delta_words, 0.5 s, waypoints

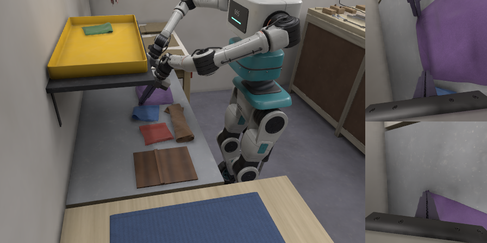R -238 730 1466, -50 83 -24, 82 54 17, 2. L -194 730 1265, -56 83 3, 82 54 18, 2. Base. Camera 756, 1 56 83, 100 -1 0

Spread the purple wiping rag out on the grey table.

R right 7 up 20 away 2 tipright 3 close 2 L right 6 up 20 away 1 tipaway 1 tipright 3 close 2 B500500500
